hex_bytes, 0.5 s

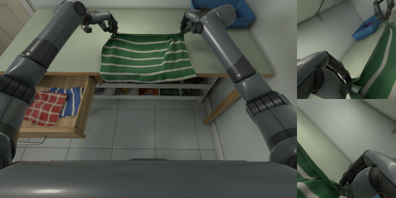R 182 421 648, -15 93 34, -37 -37 85, 0, tips 15 39 123, 24 53 125, 6 53 127, -13 47 121. L -183 425 644, 25 93 26, -63 36 -68, 0, tips 17 -46 121, 25 -60 124, 6 -46 124, -13 -49 121. Base. Head 0 60. Camera 1311, 0 87 50, 100 0 0

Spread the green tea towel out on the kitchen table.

7F18148117F27F0812FFF7E674C86080086183A80082A8168008008007F37F081480D7F87EFFFF800800800800800800800800800800800800800800800800800
